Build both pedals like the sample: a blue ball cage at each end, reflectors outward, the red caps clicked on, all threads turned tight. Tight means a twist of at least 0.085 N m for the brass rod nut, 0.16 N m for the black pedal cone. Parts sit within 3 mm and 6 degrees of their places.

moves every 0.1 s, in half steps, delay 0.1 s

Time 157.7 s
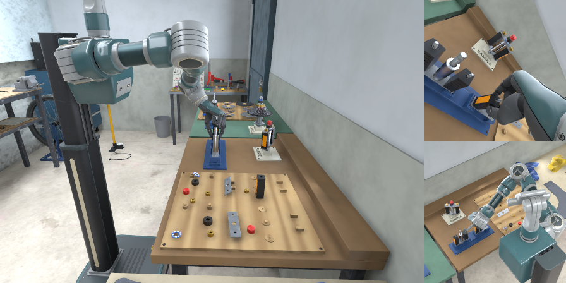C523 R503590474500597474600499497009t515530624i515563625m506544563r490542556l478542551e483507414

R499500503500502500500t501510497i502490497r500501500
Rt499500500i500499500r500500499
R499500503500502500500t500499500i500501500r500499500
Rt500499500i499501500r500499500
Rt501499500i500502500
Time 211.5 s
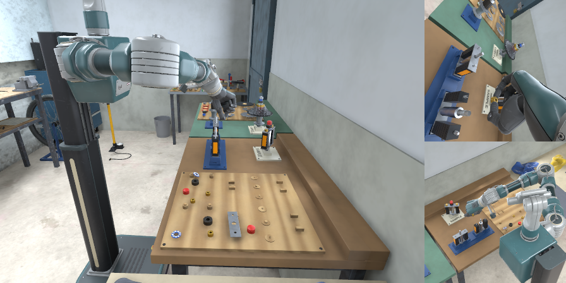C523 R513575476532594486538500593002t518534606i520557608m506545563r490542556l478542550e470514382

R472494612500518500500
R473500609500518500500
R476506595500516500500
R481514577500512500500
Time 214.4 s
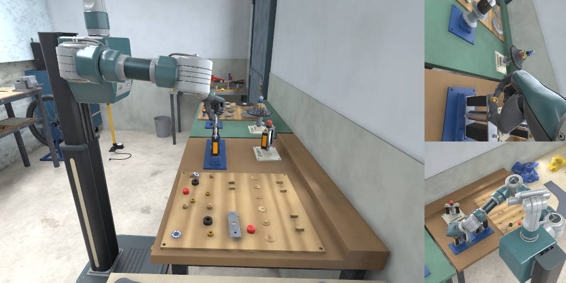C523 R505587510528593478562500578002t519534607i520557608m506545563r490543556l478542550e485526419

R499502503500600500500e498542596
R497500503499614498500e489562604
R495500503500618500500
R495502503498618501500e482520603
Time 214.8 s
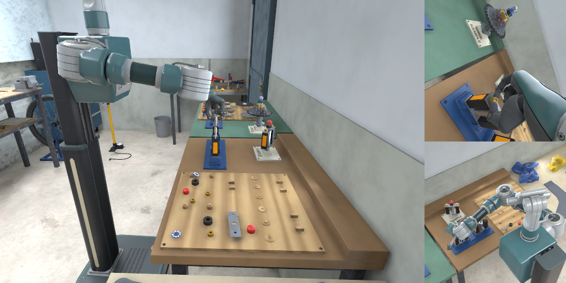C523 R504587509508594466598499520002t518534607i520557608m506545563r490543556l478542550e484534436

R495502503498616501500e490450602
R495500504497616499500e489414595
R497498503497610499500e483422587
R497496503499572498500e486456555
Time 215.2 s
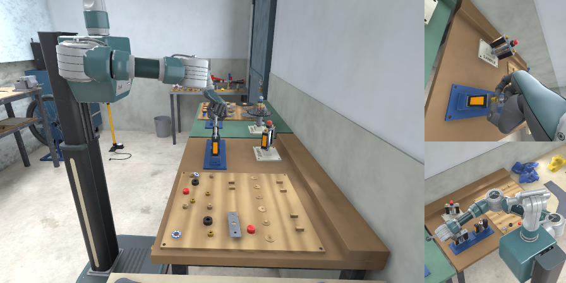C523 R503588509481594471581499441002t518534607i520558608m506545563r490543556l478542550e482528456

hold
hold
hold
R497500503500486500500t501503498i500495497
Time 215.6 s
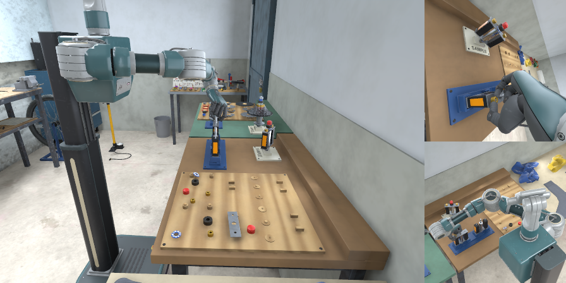C523 R503587510476594476567498426002t518534607i520558608m506545563r490543556l478542550e480523462

R499500503500464500500t499500500i500499500e506510480
R499500503501430502500t500499500i500501500e514526454
R499502503501402502500t500498500i500502500e517546428
R500500500500388500500t500497501i500502499e516554411
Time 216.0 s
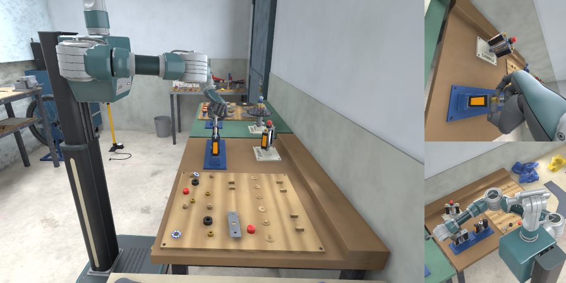C523 R503588510484594469588499453004t518533607i519559609m506545563r490543556l478542550e482525458

R499498498500386500500t500497500i500502500e513546399
R497498497500384500500t500499500i500503500m500499503r500499502l500499501e506548389
R497498499501384497500
R499500498501384497500i499501500m500499506r500500503l500499503
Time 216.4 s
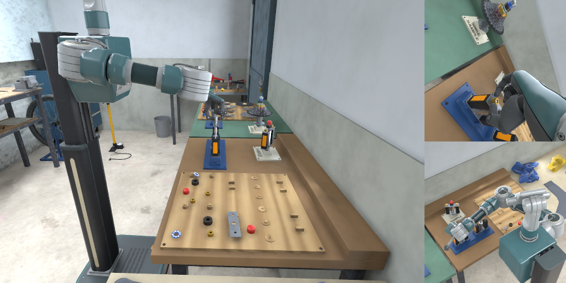C523 R504588510512593466594500533007t518531607i519562608m506544564r490542557l478541551e484535439

R499500498500392500500m500500506r500499504l501498506
R497500499500430500500m500500505r500500504
Rm500500503
Rm500500503r500500502l500500502
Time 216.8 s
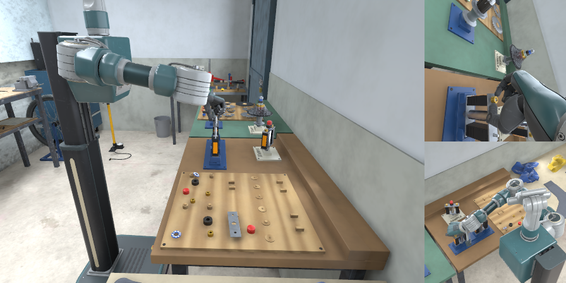C523 R505587510530593479558499581007t518531607i518563608m506543571r490542562l479539557e484533419

R500500504r500500502
Ri499500500m500500502l500500502
Rr500500502
R498500501501502502500t499505500i500495500r500498502
R498502501501508502500
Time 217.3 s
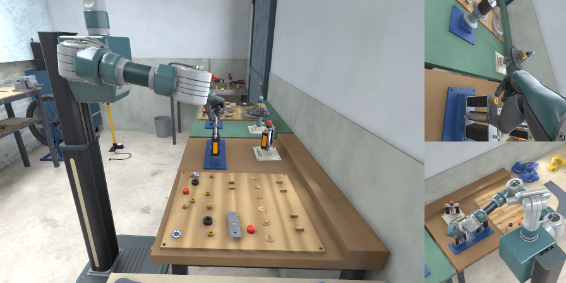C523 R505587510530593479558500581007t518531607i518563608m506543574r490542564l478539559e484533418

R498502501499536503500i501494499r500499501
R498502501498578501500t500499499i500498499e504518575
R499502503498610501500t501504497i501494497m500500498r500501498l501500499
R497500503499622498500t502509494i502491495m500500497r500500497l501500497
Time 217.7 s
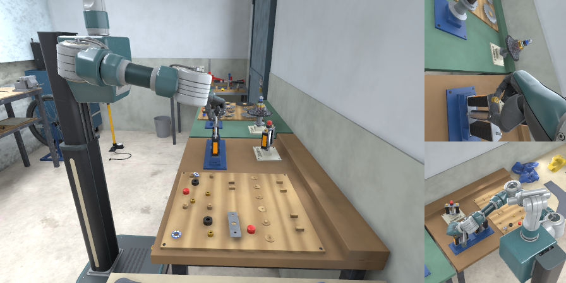C523 R505588510522594473578500563002t517534607i518559608m506543574r490540566l478539559e484535425

R496500502499620498500t502511494i502490495m500500497e482534614
R496500502497616499500t501512494i502489494m500500497r500500497l501500497e490476606
R496500502498614501500m500500497r500500497e497416603
R496498502497618499500m500500497r500500497l500501498e491400595
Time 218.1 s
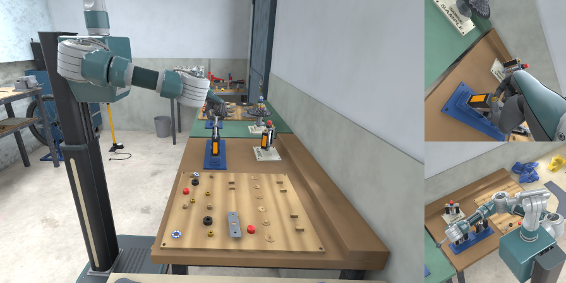C523 R504588510495594466599500484001t518535606i518558608m507543570r490540562l479539556e482538447

R496496502497604499500m500500497r500500497l500500498e483424578
R498496501500560500500
Rm500500497r499501497l500501498
hold
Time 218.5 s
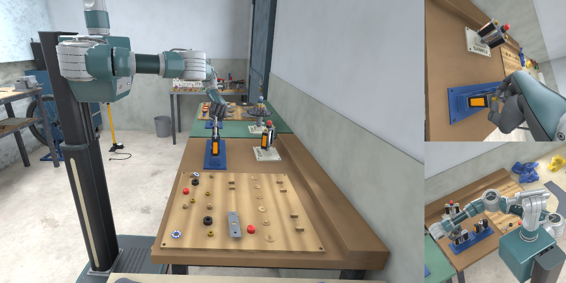C523 R503588510476594475567498426001t517535606i518558608m507543567r491540559l479539554e480523462

R498498501500500500500
Rt502510495m500501498r500501499l500501499
hold
hold
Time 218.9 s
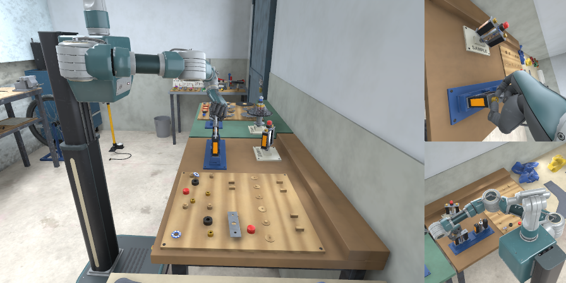C523 R503588510475594476566498425001t517535606i518558608m507544564r490541557l478541552e480523462

R498500501500484500500t501509495i502490494r500501499
R498500501500464500500t500504498i501496498e507506481
R500500500501430502500t500499500i500501500r500499500e514524454
R499500498501402502500r500499501e518542425
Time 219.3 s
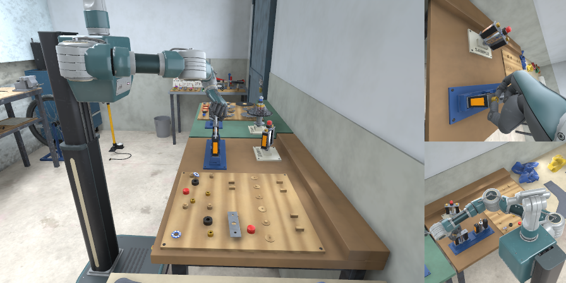C523 R503588510478594473575498434001t518535606i518559608m507544563r490542556l478541551e481523461

R499498498502388499500t500498501i500502500e518544410
R497500499502386499500t500497500i500502499e512550397
R497500499502386499500t500497501i500502500e504556390
R499500498500386500500t500498499
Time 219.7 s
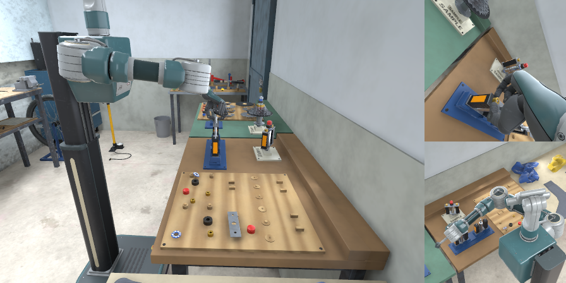C523 R504588510501594465600500502005t518533607i518561608m507544563r490541557l478541551e484532444

R499500498499384498500t500500499i500502500m500499504r500500502l500499502
R497498499502392499500t500501500i500501500m500499507l500499503
R497500499502430499500r500501504
Rm500500505r500500504
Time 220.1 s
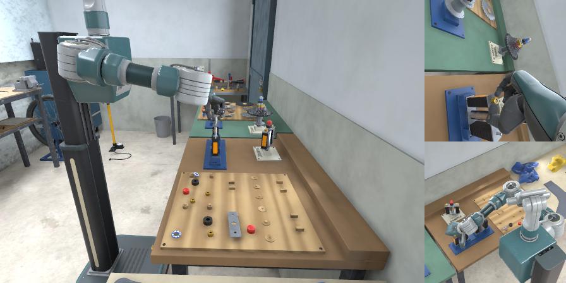C523 R505588510526593476568500574007t518531606i518563608m507543567r490541558l478540553e484534421

R499500503501496502500m500500504r500500504l500500502
hold
Rt500499500m500500502r500500502
Rr500500502l500500502
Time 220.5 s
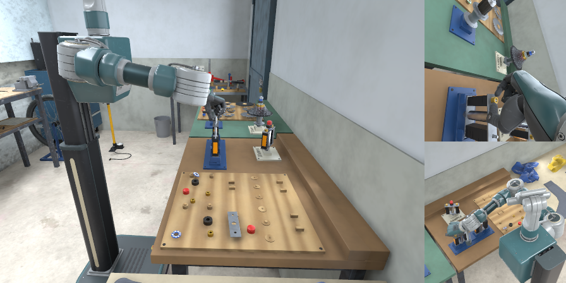C523 R505587510529594480558500581006t518532607i518563608m507543573r490541563l478540556e484533418

hold
R498502501m500500501r500499501
Rr500499501l501500501
Rl501499502
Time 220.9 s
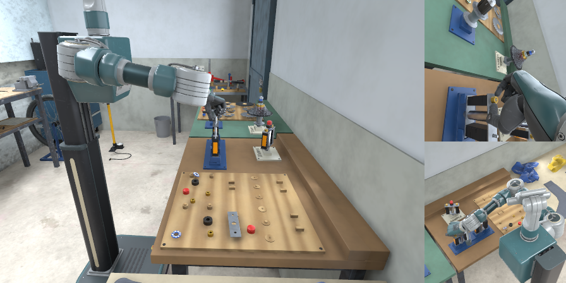C523 R505588510528594480558500581007t518531606i518563608m507543574r490541565l478540558e484533418

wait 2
R497500503500504500500t499505500i500495500
R497500503499518498500
R497500503497556499500t500504500i501494500
R499500503498596501500t501499499i501498499e502526594
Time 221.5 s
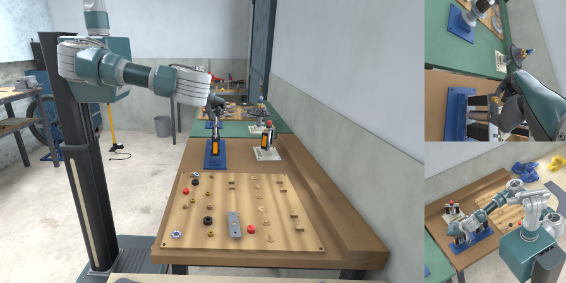C523 R505588510528594478562500578002t517534607i518560609m507543574r490540566l479539559e484534419

R498502505500618500500t501504497i501494496m500500498r500500498l500500499
R497500503499622498500t502509494i502491494m500500497r500500497l501500497
R495500503497618499500t502511494i502491494m500500497e486504612
R494498501498614501500t502512494i502489494m500500497r500500497l501501497e497434603
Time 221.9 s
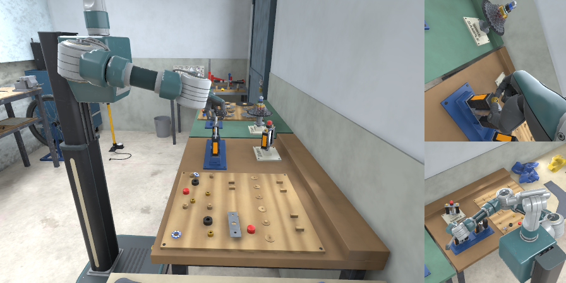C523 R504588510506594466599499514002t517534606i519558607m507543572r490540564l479539558e483541440

R496498502497616499500m500500497r500500497e496398597
R499498503499616498500m500500497r500500497l500500498e487408590
R497498503499584498500m500500497r500500497l500500498e485448562
R497498503500538500500
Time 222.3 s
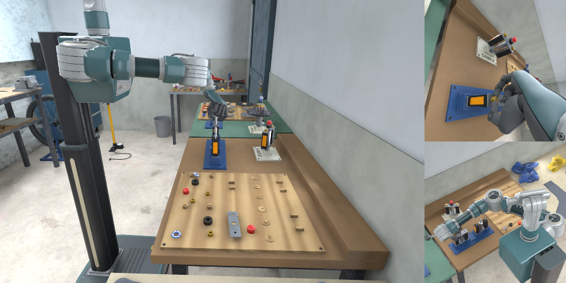C523 R503588509480594472578498438001t517535606i521558608m507543569r490540561l479540555e481526459

Rm500500497r500501497l500501498
hold
Rt502509496i500489494m500500498
R498500501501488502500t501504498i500495498m500500501r500500501
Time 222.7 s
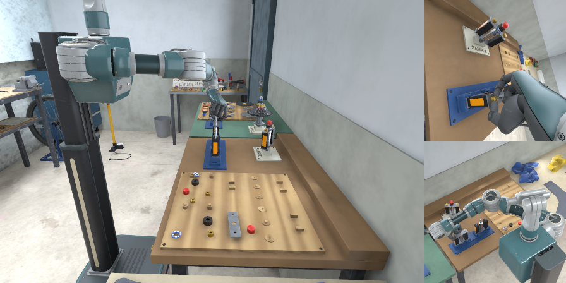C523 R503588510476594476566498425001t518535606i521558608m507543565r491541557l479541552e480523462

R498500501501470502500t500499500i500501500r500499501l500499501e506506480
R499500503503438501500e513520461
R498500501503406501500t499498501i500502500e517540433
R499500498500388500500t500497501i500502500e517552413
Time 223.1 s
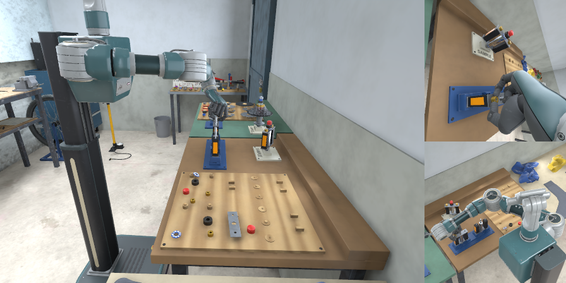C523 R503588510481594471581499442003t518534606i521560608m507543566r491540558l478540553e481525458

R498500496500386500500t500497501i500502500e513550404
R499500498500386500500t500498500i500502500e506552394
R500500500502384499500t500500499e503530386
R497500499502384499500t500501499
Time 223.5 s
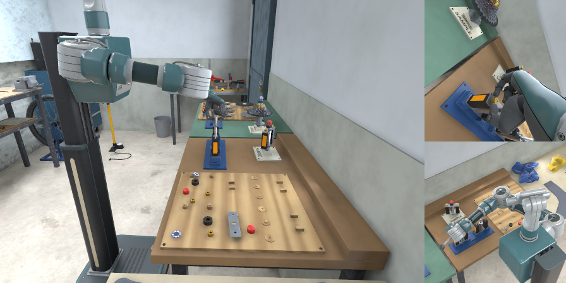C523 R504588510507594465598500518007t517531607i521562608m507543566r491540558l478540553e484535439

R497498499500388500500i500501500m500500502r500500501l500500501
R497498499500422500500
R498500501502466499500i498500500m500500504r500500502l500500503
Rm500500505l500500503
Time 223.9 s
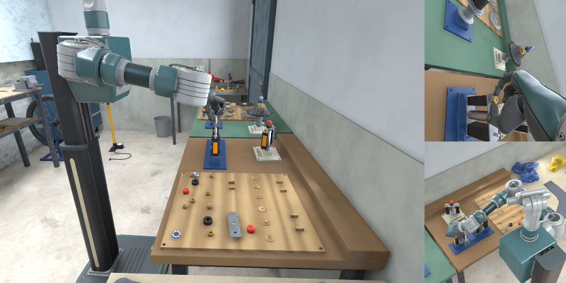C523 R505587510528593478561500580007t518532606i521563608m507543568r491540559l478540554e484533419

Rm500500505r499501504l500500503
Ri499500499r499500504
R500500500500500500500r500500504l500500502
R498500501500502500500t500504500i500495500m499500501r500500503l501499502
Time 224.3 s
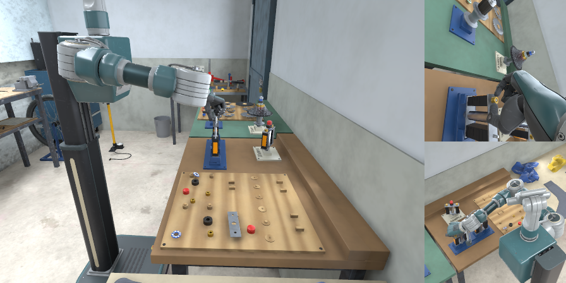C523 R505588510529593480558500581006t518532606i519563608m507543573r490540563l478540557e484533418

R498500501500508500500t500505500l501499502
R497502503498528501500i500495500e504504527
R499502503498570501500t500499500i500499499
R499502503498604501500t501503498i501495497m500501498r500500498l500500499e500526606
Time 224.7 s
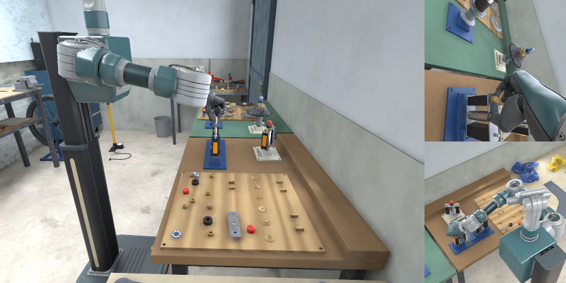C523 R505588510527594477565500576002t517535607i518559608m506543574r490540566l479539559e484534420

R497500503500620500500t502508495i502491495m501500497r500500497l501500497
R497498503499622498500t502511494i502490495m501500497r500500497e484532613
R496500502497618499500t501511494i501489495m500500497r500500497l501501497e488488607
R495500503498614501500t501511494m500500497r500500497e496426601
